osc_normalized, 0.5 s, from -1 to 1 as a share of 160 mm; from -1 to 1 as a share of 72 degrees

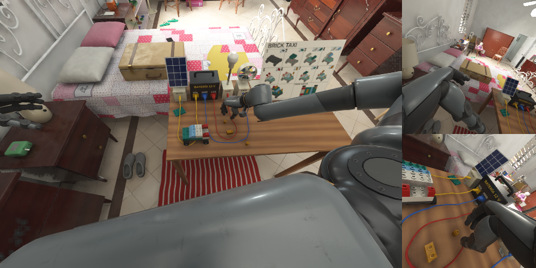R 518 -254 64, -1 -1 -100, 86 50 -2, 27, tips 16 25 124, 26 69 125, 6 69 125, -13 41 66. L 467 389 324, 24 -77 -59, -95 -31 1, 96, tips 17 13 122, 29 -106 123, 6 -107 125, -18 -107 121. Camera 115 -15 632, 49 -11 -86, -22 -97 0

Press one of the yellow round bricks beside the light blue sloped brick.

[-0.026, 0.068, -0.230, 0.005, 0.000, -0.001, 0.57, 0.004, 0.033, -0.003, 0.001, -0.013, 0.000, 0.000, -0.022, -0.001, 0.000, 0.000, 0.000, 0.000, 0.000, 0.000, 0.000, 0.000, 0.000, -1.00, 0.000, 0.000, 0.000, 0.000, 0.000, 0.000, 0.000, 0.000, 0.000, 0.000, 0.000, 0.000]
